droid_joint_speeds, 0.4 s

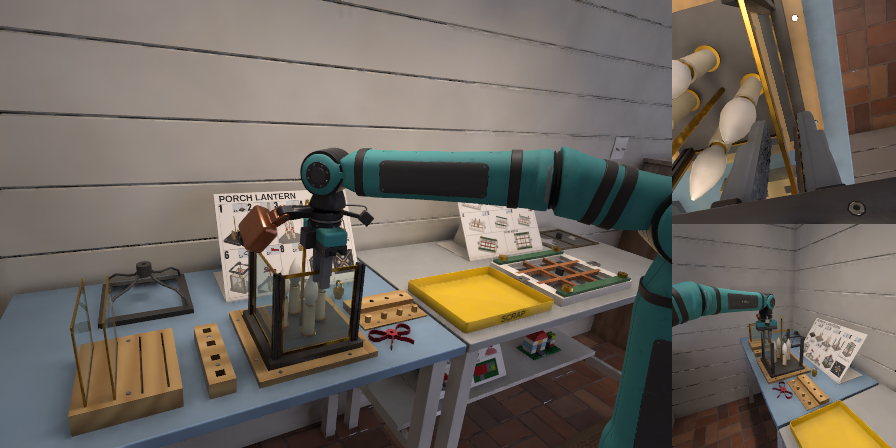R joints -24 1 95 0 84 -50, 616 247 195, 0 0 -100, -96 27 0, 22. Base. Camera 78 728 555, 69 -65 -31, -67 -74 7

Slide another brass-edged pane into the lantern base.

[0.00, 0.00, -0.09, 0.00, 0.09, 0.00, 0.80, 0.000, 0.000, 0.000]
